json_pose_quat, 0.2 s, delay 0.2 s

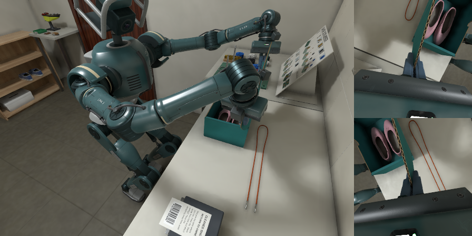R 600 -119 189, 9 41 -91, 98 -19 1, 2. L 595 252 188, 10 -40 -91, -98 -22 -1, 2. Base. Camera 633 -601 582, -38 67 -64, 89 46 -4
{"right": {"position": [0.600, -0.119, 0.189], "rotation": [0.132, -0.753, -0.622, -0.171], "gripper": 0.002}, "left": {"position": [0.595, 0.252, 0.188], "rotation": [0.126, 0.762, -0.613, 0.167], "gripper": 0.002}, "base": [0.000, 0.000, 0.000]}

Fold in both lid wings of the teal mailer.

{"right": {"position": [0.578, -0.111, 0.189], "rotation": [0.108, -0.838, -0.500, -0.189], "gripper": 0.003}, "left": {"position": [0.572, 0.244, 0.189], "rotation": [0.100, 0.846, -0.491, 0.184], "gripper": 0.003}}
